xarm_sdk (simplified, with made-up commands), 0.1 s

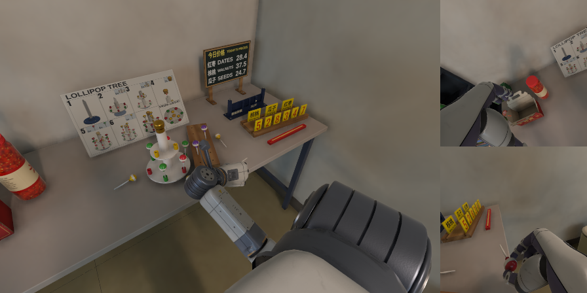R 412 -488 68, 47 -57 -68, -70 -70 10, 10, tips 15 30 124, 15 66 125, 6 43 67, -10 40 60, -21 39 54. L 623 80 547, 0 0 -100, -100 0 0, 96, tips 15 12 123, 21 -106 124, 4 -106 125, -13 -107 122, -28 -104 102. Base. Head -48 42. Camera 106 -62 631, 50 -56 -66, -75 -66 0
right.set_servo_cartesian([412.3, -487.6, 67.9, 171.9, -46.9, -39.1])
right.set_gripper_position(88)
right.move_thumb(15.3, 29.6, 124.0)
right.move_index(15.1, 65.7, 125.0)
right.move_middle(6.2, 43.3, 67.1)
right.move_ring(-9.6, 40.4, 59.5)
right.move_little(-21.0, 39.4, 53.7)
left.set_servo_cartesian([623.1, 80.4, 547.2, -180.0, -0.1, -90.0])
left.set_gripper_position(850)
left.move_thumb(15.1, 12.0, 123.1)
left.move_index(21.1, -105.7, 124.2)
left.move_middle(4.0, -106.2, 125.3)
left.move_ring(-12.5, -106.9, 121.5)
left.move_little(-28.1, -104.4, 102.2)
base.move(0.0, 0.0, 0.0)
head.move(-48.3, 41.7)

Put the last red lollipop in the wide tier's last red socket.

right.set_servo_cartesian([410.7, -480.4, 80.5, 165.2, -43.5, -26.3])
right.set_gripper_position(0)
right.move_thumb(15.4, 37.5, 122.0)
right.move_index(16.1, 58.1, 123.1)
right.move_middle(6.2, 43.3, 64.0)
right.move_ring(-9.6, 41.4, 56.5)
right.move_little(-21.0, 40.4, 51.7)
left.set_servo_cartesian([623.4, 80.0, 547.1, -180.0, 0.0, -90.0])
head.move(-48.2, 41.7)
